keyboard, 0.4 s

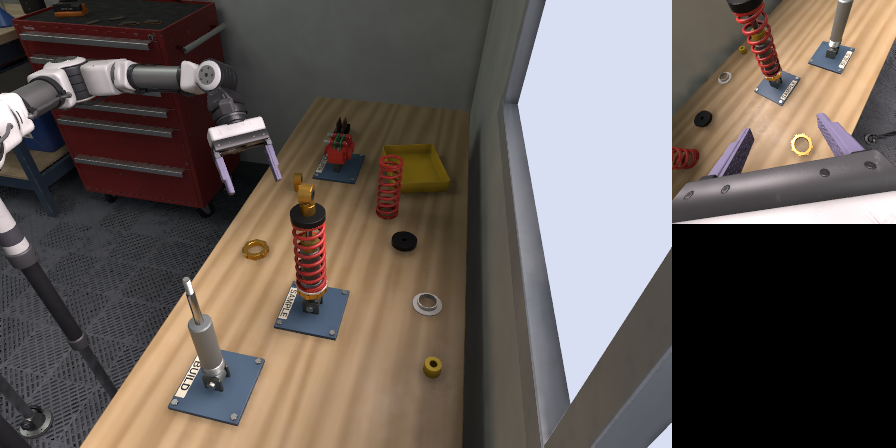R -167 495 741, 34 71 -62, -88 0 -48, 88. Base. Camera 678, 0 63 77, 100 0 0

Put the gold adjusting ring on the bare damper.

> a16 f86 s1
